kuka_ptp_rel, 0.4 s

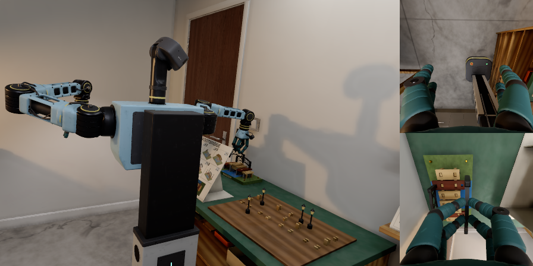R joints 97 22 95 78 89 87 -12, 326 -662 188, 12 2 -99, -4 100 2, 1, tips 19 -7 131, 19 10 130, -19 9 131, -19 -8 131. L joints 106 53 -92 107 -78 98 -35, 450 208 280, 0 0 -100, 0 -100 0, 112, tips 19 66 131, 19 -66 131, -19 -66 131, -19 66 131. Torso joints 776. Base. Camera -912 398 567, 84 -52 -18, -51 -85 9

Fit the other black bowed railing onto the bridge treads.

R: PTP_REL {A1 -3.44, A2 1.55, A3 3.65, A4 -5.53, A5 1.66, A6 -3.18, A7 3.60}
R: GRIP(0.0)
L: PTP_REL {A1 0.02, A2 0.11, A3 0.01, A4 0.12, A5 0.01, A6 0.00, A7 0.02}
